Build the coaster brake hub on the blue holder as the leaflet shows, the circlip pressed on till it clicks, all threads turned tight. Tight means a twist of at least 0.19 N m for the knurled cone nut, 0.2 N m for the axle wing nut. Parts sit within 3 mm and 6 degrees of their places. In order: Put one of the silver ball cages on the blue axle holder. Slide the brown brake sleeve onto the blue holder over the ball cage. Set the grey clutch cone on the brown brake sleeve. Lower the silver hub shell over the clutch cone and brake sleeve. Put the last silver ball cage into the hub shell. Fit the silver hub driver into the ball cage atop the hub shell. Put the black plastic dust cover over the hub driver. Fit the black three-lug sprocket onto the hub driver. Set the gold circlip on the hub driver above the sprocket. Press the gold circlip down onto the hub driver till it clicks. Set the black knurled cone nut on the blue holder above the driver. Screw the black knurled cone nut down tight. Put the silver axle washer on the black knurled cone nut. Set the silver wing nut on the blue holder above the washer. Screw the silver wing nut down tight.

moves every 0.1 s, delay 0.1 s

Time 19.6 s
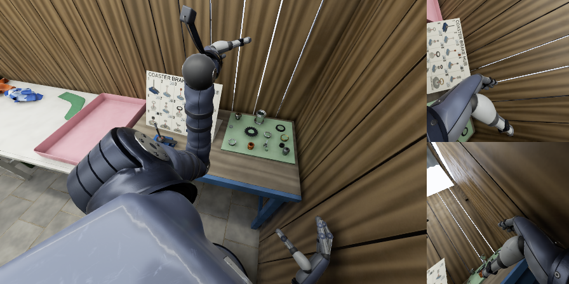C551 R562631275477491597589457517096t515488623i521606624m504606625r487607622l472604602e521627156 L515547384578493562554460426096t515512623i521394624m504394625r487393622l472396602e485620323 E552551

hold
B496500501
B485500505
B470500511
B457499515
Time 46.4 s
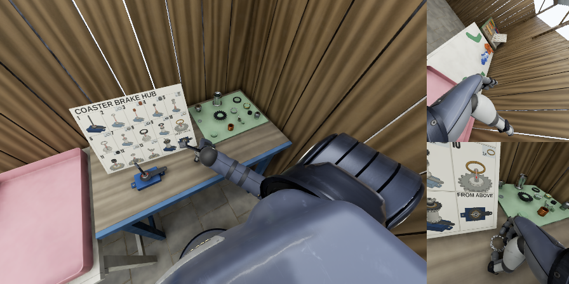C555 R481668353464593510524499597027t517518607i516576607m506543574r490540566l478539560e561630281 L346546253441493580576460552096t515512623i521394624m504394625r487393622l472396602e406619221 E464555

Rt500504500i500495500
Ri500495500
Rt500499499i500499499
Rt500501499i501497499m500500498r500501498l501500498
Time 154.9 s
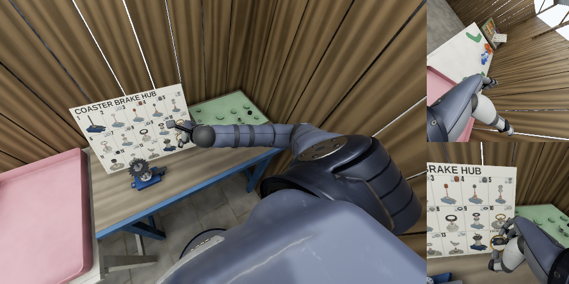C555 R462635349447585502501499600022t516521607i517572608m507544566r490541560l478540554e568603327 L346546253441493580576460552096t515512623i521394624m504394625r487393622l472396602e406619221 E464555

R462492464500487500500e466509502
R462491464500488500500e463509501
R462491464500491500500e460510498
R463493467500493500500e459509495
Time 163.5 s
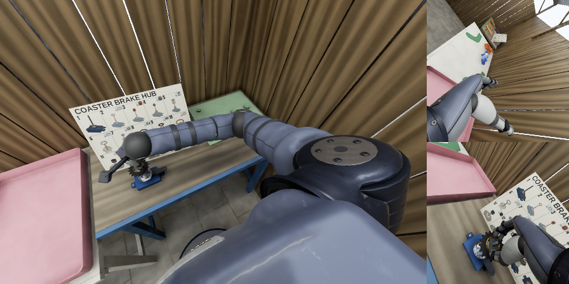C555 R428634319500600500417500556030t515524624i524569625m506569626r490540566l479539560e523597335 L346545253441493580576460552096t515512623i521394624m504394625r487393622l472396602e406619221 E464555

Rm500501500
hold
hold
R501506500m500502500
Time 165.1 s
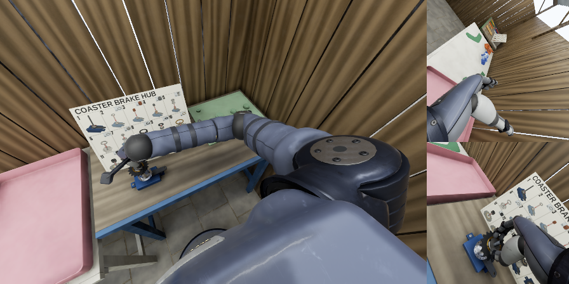C555 R427635319498600501417498556025t515527623i523566624m506568623r490540561l479539555e523598335 L346545254441493580576460552096t515512623i521394624m504394625r487393622l472396602e405619222 E464555

R501497501t500495501i500505501m500503503
R501492500500498499500t500497501i501503501m500501503r500500502
R501492500500488500500r500500502l500500502e505489508
R501496500500476500500m500498500r500500502e512485512
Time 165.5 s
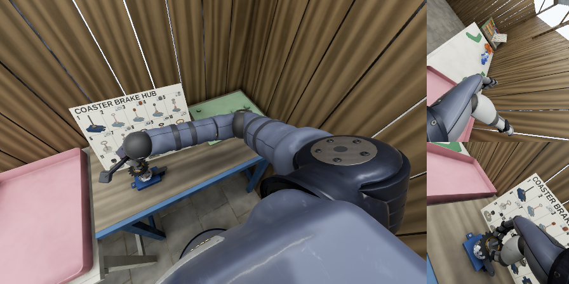C555 R428633318500600500415500553031t515524624i524570626m506571626r490540563l478539557e524597335 L346545253441493580576460552096t515512623i521394624m504394625r487393622l472396602e406618221 E464555

R501499500500464500500r500500502e515482514
R500500501499456500500l500500501e513473517
R499499501499458500500r500500501
R499498501500465501500
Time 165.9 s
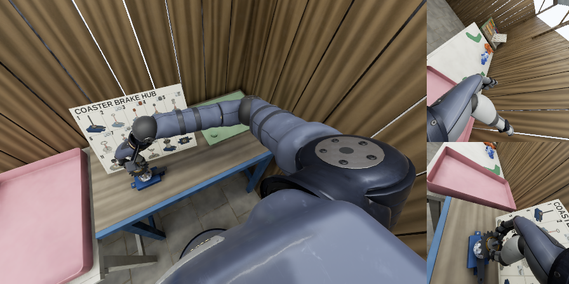C555 R428633319501600500400501500030t515525625i524570626m506569626r490540566l478539559e528588341 L346545253441493580576460552096t515512623i521394624m504394625r487393622l472396602e406619221 E464555

R500501500499477501500
R500504500
R500507500500498500500
R500508499
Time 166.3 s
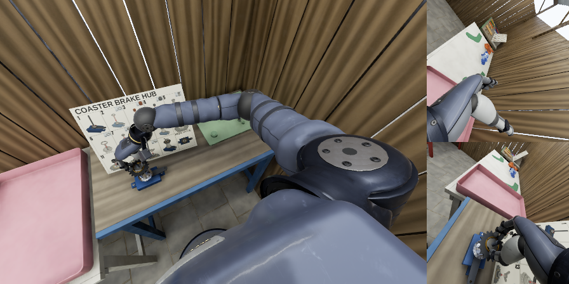C555 R428634319500600500404500473030t515525625i524570626m506569626r490540566l478539559e529584343 L346546253441493580576460552096t515512623i521394624m504394625r487393622l472396602e406619221 E464555

R500508500
R501509500
R501511500
R501514500m501500500
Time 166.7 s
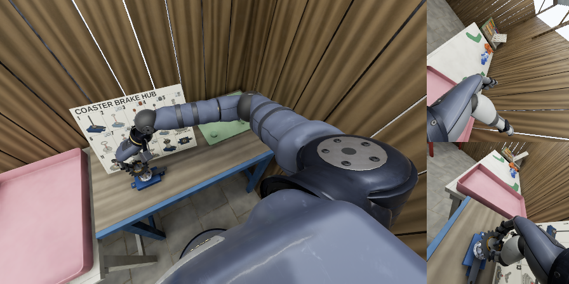C555 R427636319499600500404499472030t514524625i524569626m506569625r490540566l478539559e528585343 L346545254441493580576460552096t515512623i521394624m504394625r487393622l472396602e406619222 E464555

R501517500t501501500
R501519501i499500500
Rm500501500
R502520501t502503500
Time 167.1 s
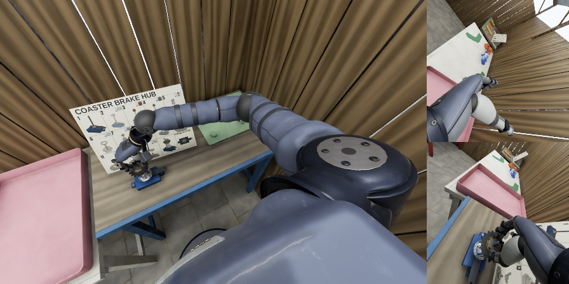C555 R426636319499600501404499472031t514523624i524568625m507569625r490540566l478539559e527586344 L346545254441492580576460552096t515512623i521394624m504394625r487393622l472396602e405619222 E464555

hold
Ri500501500
Rt502504500i500499500m500499500
R502513501t502503500l501500500
R502504501t502502500i500501500m500501500
R501490501t501496500i500505500m500505500
R501474501t501495500i500506500m500506500e501486506
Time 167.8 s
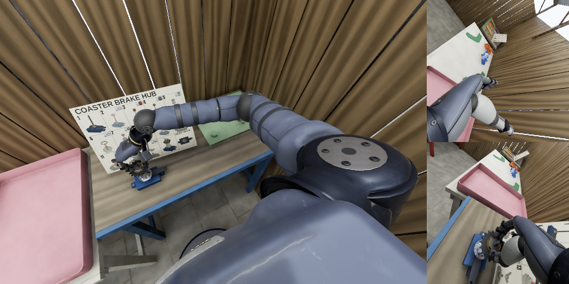C555 R428635319501600500404501472031t515524624i523570625m507570625r490540566l479539559e528585343 L346546253441493580576460552096t515512623i521394624m504394625r487393622l472396602e406619221 E464555

R514471499500503501500t500495500e513485508
R534483497500508500500
R546496499500512500500
R548503503500515500500
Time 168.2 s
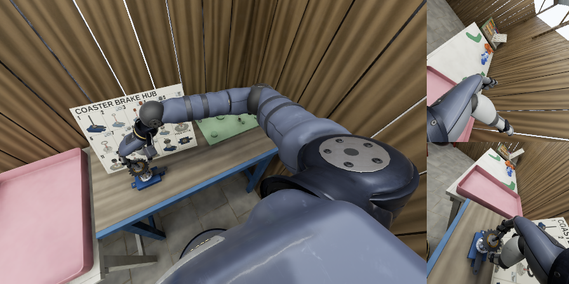C555 R437626318500600500402500480042t515519624i523575625m507575625r490540566l479539559e535581346 L346546253441493580576460552096t515512623i521394624m504394625r487393622l472396602e406619222 E464555

R544506507499517500500
R538506508499518500500
R534506509500518500500
R532506509500518499500
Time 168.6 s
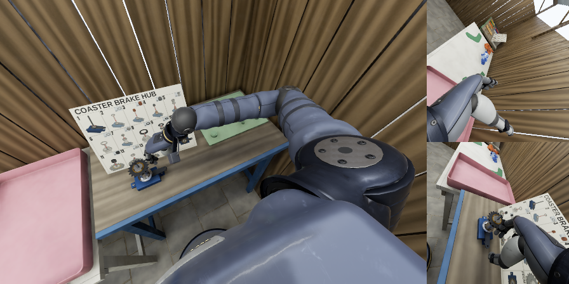C555 R456628321499600500400499506042t515518624i523575625m507575625r490540566l479539559e555582344 L346546253441493581576460552096t515512623i521394624m504394625r487393622l472396602e406619221 E464555

R533506510500518499500
R533505510500519500500
R533505510500519500500
R533506510500518499500
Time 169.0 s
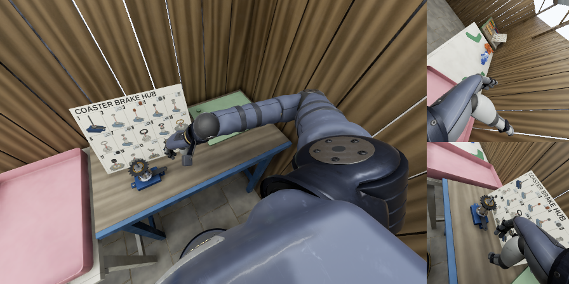C555 R470631325499600500406499534042t515518624i523575625m507575625r490540566l479539559e570582340 L346546253441493581576460552096t515512623i521394624m504394625r487393622l472396602e406619221 E464555

R533506510500518499500e527490491
R532506510500518499500
R532505511500518499500
R533505511500518500500
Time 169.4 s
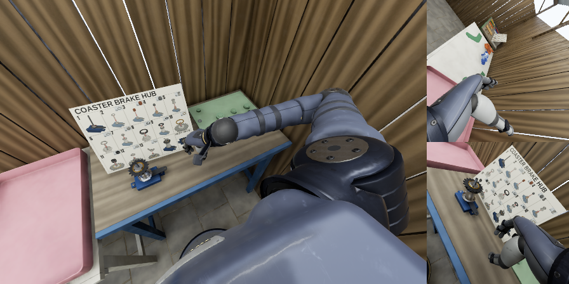C555 R485633330500600500419500559042t515518624i523575625m507575625r490540566l479539559e582578335 L346545253441493580576460552096t515512623i521394624m504394625r487393622l472396602e406619222 E464555

R533506512500518500500
R531506513500518500500
R530505515500519499500
R529505517500519499500
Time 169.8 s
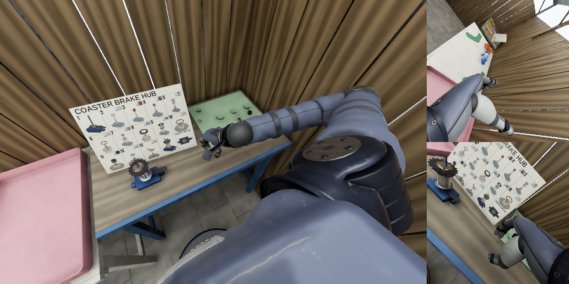C555 R499635335499600500439500579042t515518624i523575625m507575625r490540566l479539559e593572330 L346545253441493580576460552096t515512623i521394624m504394625r487393622l472396602e406619222 E464555

R528505519500518500500
R527505521500518500500
R526505524500518499500
R524505526500518499500
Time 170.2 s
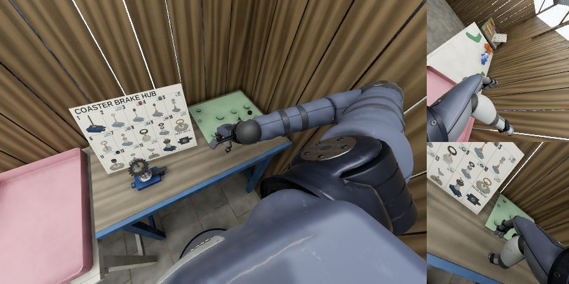C555 R512637344499600500464500593042t515518624i523575625m507575625r490540566l479539559e599566326 L346545253441493580576460552096t515512623i521394624m504394625r487393622l472396602e406619222 E464555

R524505528501518500500
R523506529501519500500
R523505529500519500500
R522505530500518500500
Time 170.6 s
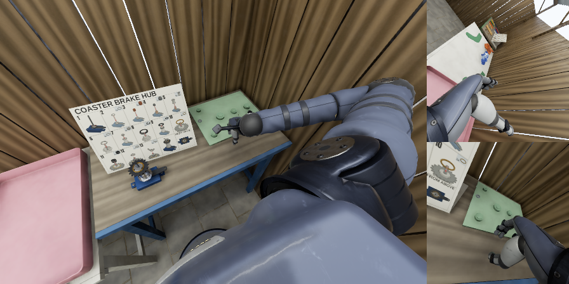C555 R522640356499600500491500600042t515518624i523575625m507575625r490540566l479539559e601563325 L346545253441493580576460552096t515512623i521394624m504394625r487393622l472396602e406619222 E464555

R523505531500518499500
R522505530500518499500
R522505530500518500500
R523505530500519500500
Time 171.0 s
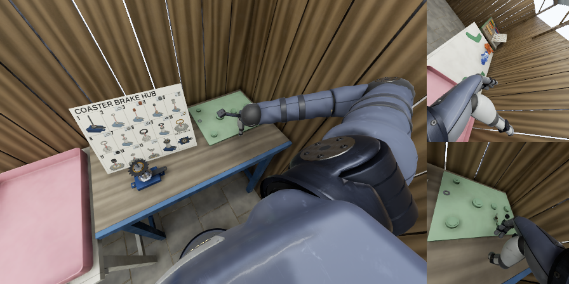C555 R532642370500600500519500598042t515518624i523575625m507575625r490540566l479539559e601563325 L346545253441493580576460552096t515512623i521394624m504394625r487393622l472396602e406619221 E464555

R523505531500519500500
R522504531501518500500e493503506
R522505533501518499500
R523505537500518499500
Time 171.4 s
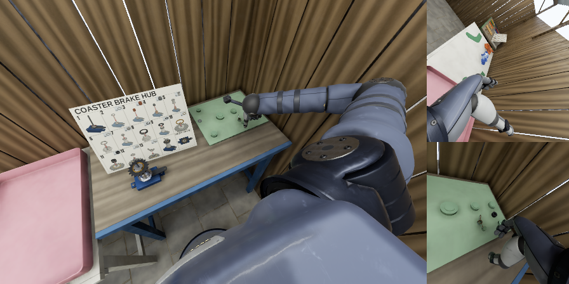C555 R543644383499600500546500589042t515518624i523575625m507575625r490540566l479539559e599565326 L346545253441493580576460552096t515512623i521394624m504394625r487393622l472396602e406619222 E464555

R523506540500517500500
R523505543501516500500
R520505540500513500500
R516504535500509500500
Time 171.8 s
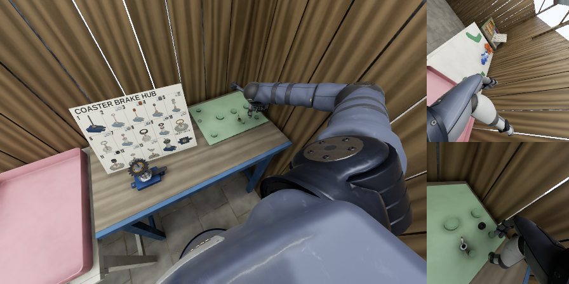C555 R553647401500600500567501574042t515518624i523575625m507575625r490540566l479539559e593569330 L346545253441493580576460552096t515512623i521394624m504394625r487393622l472396602e406619221 E464555

R511503526501506499500
R507502517501504499500
R503500510
hold
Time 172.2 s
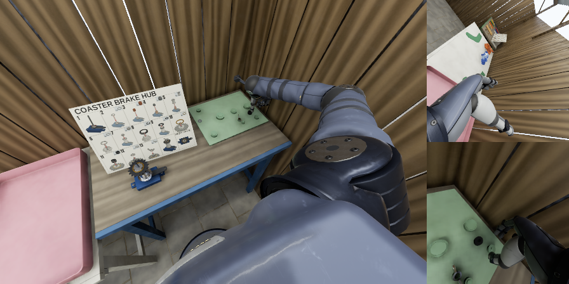C555 R558648411500600499573501568042t515518624i523575625m507575625r490540566l479539559e587574333 L346545253441493580576460552096t515512623i521394624m504394625r487393622l472396602e406619221 E464555

R500500500
hold
hold
R500501500
R497507503
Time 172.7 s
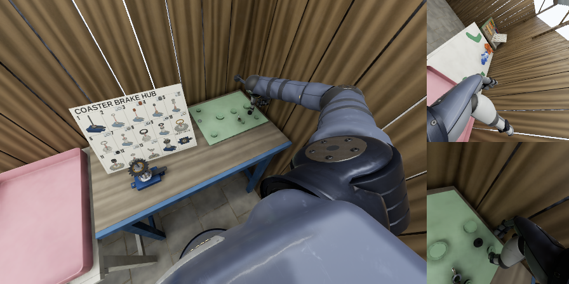C555 R558648412500600500573500568042t515518624i523575625m507575625r490540566l479539559e587574334 L346545253441493580576460552096t515512623i521394624m504394625r487393622l472396602e406619221 E464555

R494513506
R492518509
R492520509t500504500i500496500m500496500
R494518507t500505500i500495500m500495500
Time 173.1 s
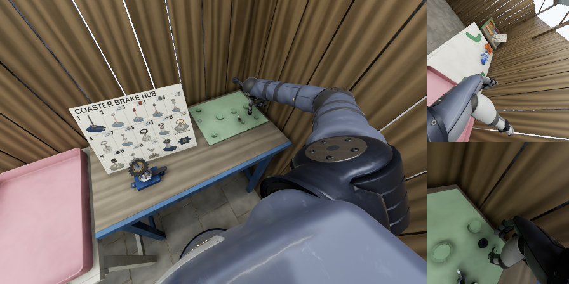C555 R556653414500600500573500568042t515518624i523575625m507575625r490540566l479539559e582578335 L346545253441493580576460552096t515512623i521394624m504394625r487393622l472396602e406619222 E464555

R496515504m500495500
R497511502t500504500i500495500m500495500
R499508501t500503500i500495500m500495500
R500505501t500503500i500495500m500495500
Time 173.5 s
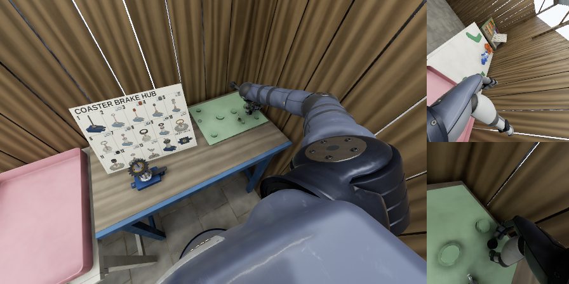C555 R554660417500600500573500568031t515523624i523570625m507569625r490540566l479539559e577582336 L346545253441493580576460552096t515512623i521394624m504394625r487393622l472396602e406619221 E464555

Rt500503500i500495500m500495500
Rt500503500i500495500m500495500
R500499500t500504500i500495500m500495500
Rt500499500i501500500m500495500
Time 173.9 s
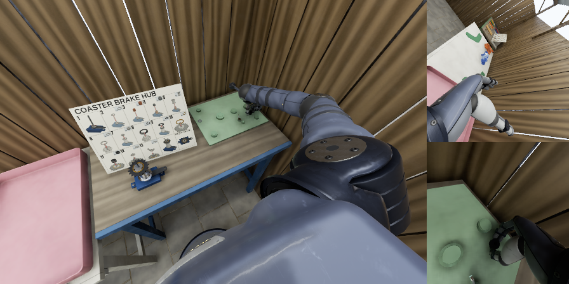C555 R554661417500600500573500568022t515526624i523564626m507563625r490540566l479539559e576583336 L346545253441493580576460552096t515512623i521394624m504394625r487393622l472396602e406619221 E464555

Rt500504499i500498499m500498499
Rt501513497i499494498m499496498r500500498l500500499
Rt502521494i498491497m499493496r500500497l500500497
Rt501515496i499493498m499494497l501500497
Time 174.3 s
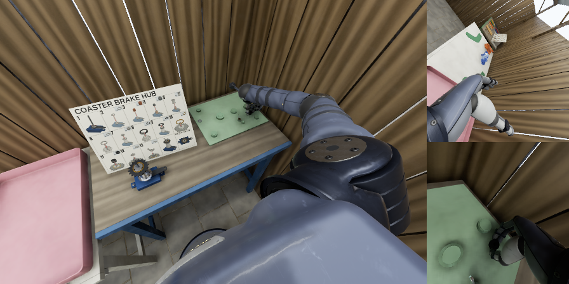C555 R553661417500600500573500568020t515527624i524562625m506561625r490540566l479539559e576583336 L346545253441493580576460552096t515512623i521394624m504394625r487393622l472396602e406619221 E464555

Rt501515496i499491498m500492497r500500497
R500498500r500500497l501501498
R500489500t501516496i498491497l500500498
R498479497i498491497r500500497l500500498
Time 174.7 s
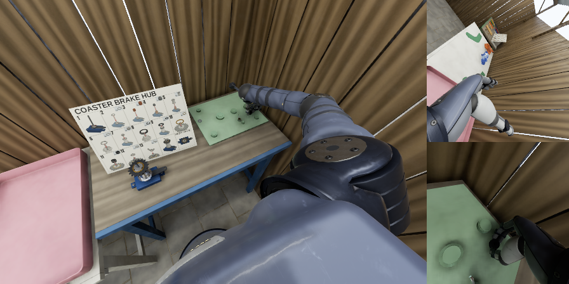C555 R553661417500600500573500568018t515528624i524562626m506561625r490540562l479539556e576583336 L346545253441493580576460552096t515512623i521394624m504394625r487393622l472396602e406619221 E464555

R488476487500497500500t501517495l500500498e514485498
R478478476500493500500r500501497l500501498
R470484467500490500500t501519494i498490497m499492496l500501498
R466489464500487500500t501521493i498489496m499491495
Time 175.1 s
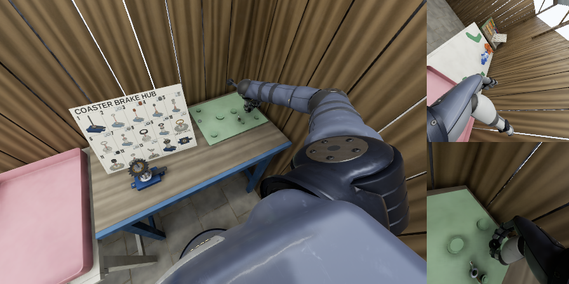C555 R548652412500600500570500572018t515528624i524561625m506560625r490540559l479540553e582578335 L346545253441493580576460552096t515512623i521394624m504394625r487393622l472396602e406619221 E464555

R465491465499484500500r499501499l500501499
R466492468499482500500m500491496
R466492469499481500500r500501499l500501499
R467492469499481500500
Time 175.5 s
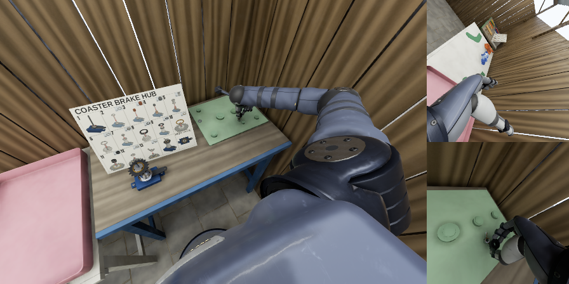C555 R533647397500600500551500586017t515529624i524561625m505560625r490541557l478541552e586576333 L346546253441493580576460552096t515512623i521394624m504394625r487393622l472396602e406619221 E464555

R467492469500482500500e501496501
R467492469500482501500r499501499
R466491470499481501500
R467492470499481500500
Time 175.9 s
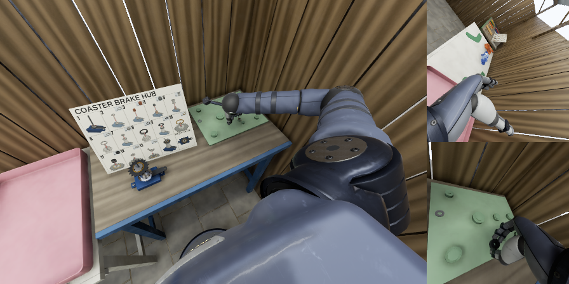C555 R518644383500600501525499597017t515529624i524561625m506561625r490542556l478542551e587575334 L346546253441493580576460552096t515512623i521394624m504394625r487393622l472396602e406619221 E464555

R467492470500482500500
R466492470500482500500
R466492471500482500500
R466492472500482500500
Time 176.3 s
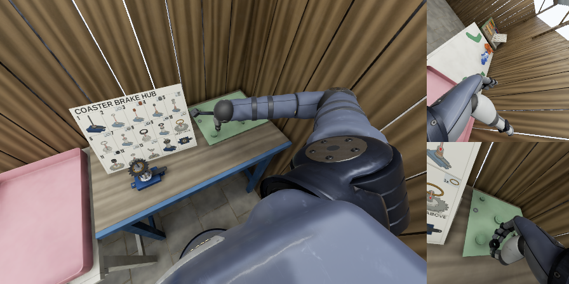C555 R503640370500600500497500600017t515529624i524561625m506561625r489542556l478542551e583577335 L346545253441493580576460552096t515512623i521394624m504394625r487393622l472396602e406619221 E464555

R465492473499481501500e485503507
R465491474499481501500
R465491475500482500500
R465492475500482500500
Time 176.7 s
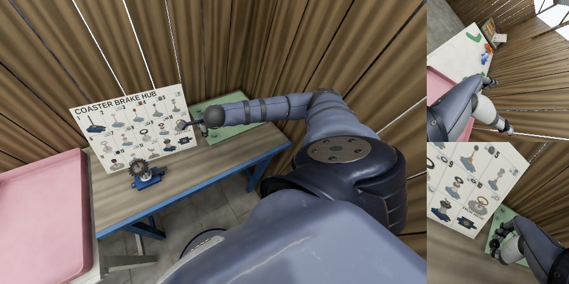C555 R488636358500600500469500595017t515529624i524561625m506561625r489542556l478542551e577579338 L346546253441493580576460552096t515512623i521394624m504394625r487393622l472396602e406619221 E464555

R464491475500482500500
R464491476500482500500
R464492476499482500500e472504507
R464492476499482501500e472501507
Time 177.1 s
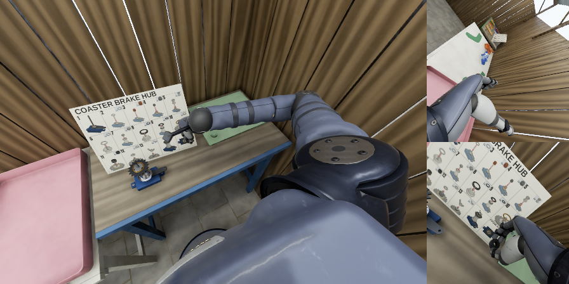C555 R472633347500600500444500583017t515529624i524561625m506561625r489542556l478542551e566583341 L346546253441493580576460552096t515512623i521394624m504394625r487393622l472396602e406619221 E464555

R464491476500481501500
R464492475500481500500
R462491475500482500500
R460490475500483501500
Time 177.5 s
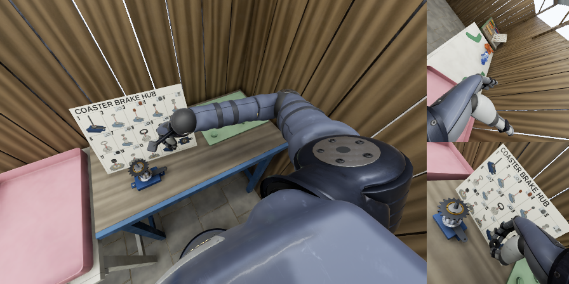C555 R456629337500600500423500564017t515529624i524561625m506561625r489542556l478542551e553584343 L346546253441493580576460552096t515512623i521394624m504394625r487393622l472396602e406619221 E464555

R459490475500485501500e460498502
R459491476500488500500
R464495478500492500500
R471498481500496501500
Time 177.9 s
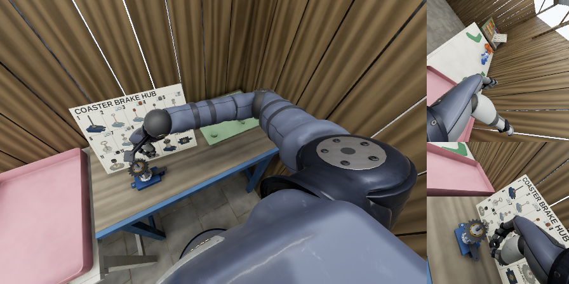C555 R438625326500600500410500544017t515529624i524561625m506561625r489542556l478542551e535584344 L346545253441493580576460552096t515512623i521394624m504394625r487393622l472396602e406619221 E464555

R480500486
R489501491
R495501496500500500500
R499501499
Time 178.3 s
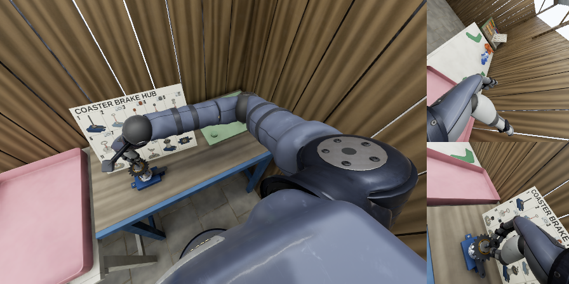C555 R428625320500600500409500541017t515529624i524561625m506561625r489542556l478542551e525586342 L346545253441493580576460552096t515512623i521394624m504394625r487393622l472396602e406619222 E464555

hold
hold
hold
R501500499
R502502498
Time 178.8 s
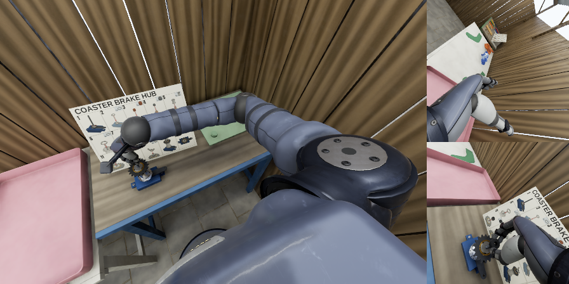C555 R427625319500600500409500541017t515529624i524561625m506561625r489542556l478542551e524586342 L346545253441493580576460552096t515512623i521394624m504394625r487393622l472396602e406619221 E464555

R502506498
R501508500
R500509501
R500510500
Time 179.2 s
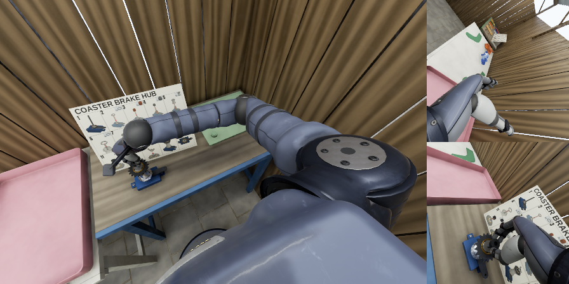C555 R428628319500600500409500541017t515529624i524562625m506561625r489542556l478542551e525587341 L346545253441493580576460552096t515512623i521394624m504394625r487393622l472396602e406619221 E464555

R500509499
R500508500
R501507500
R501505500
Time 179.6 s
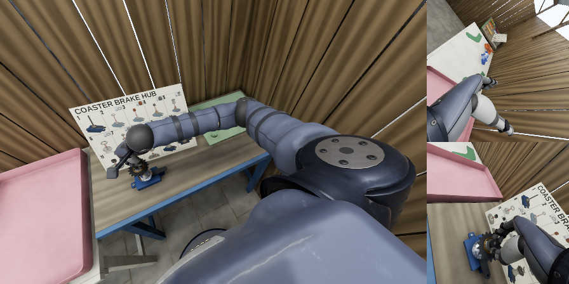C555 R428632319500600500409500541017t515529624i524562625m506561625r489542556l478542551e525589340 L346545253441493580576460552096t515512623i521394624m504394625r487393622l472396602e406619221 E464555

R500503500
Rt500520494i498488496m500491497r500501500
hold
hold
